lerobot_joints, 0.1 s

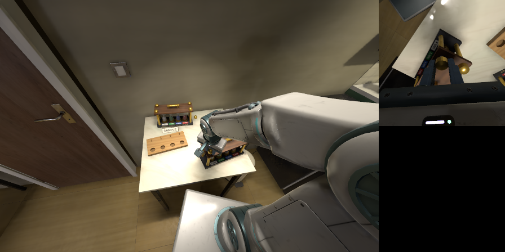R joints -21 -5 11 140 -12 39 -117, 330 137 172, 16 -7 -98, 36 93 -1, 24. Torso joints 503. Base. Head 13 48. Camera 1 167 693, 65 15 -74, 22 -98 0
{"j1.pos": -21.4, "j2.pos": -4.8, "j3.pos": 11.2, "j4.pos": 140.2, "j5.pos": -11.7, "j6.pos": 39.4, "j7.pos": -117.4, "grip.pos": 22, "t1.pos": 503.1, "forward.pos": 0.0, "left.pos": 0.0, "turn_left.pos": 0.0, "pan.pos": 12.6, "tilt.pos": 47.9}

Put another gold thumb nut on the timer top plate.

{"j1.pos": -21.3, "j2.pos": -4.2, "j3.pos": 11.2, "j4.pos": 140.6, "j5.pos": -12.2, "j6.pos": 38.4, "j7.pos": -117.0, "grip.pos": 18, "t1.pos": 503.1, "forward.pos": 0.0, "left.pos": 0.0, "turn_left.pos": 0.0, "pan.pos": 12.5, "tilt.pos": 47.9}
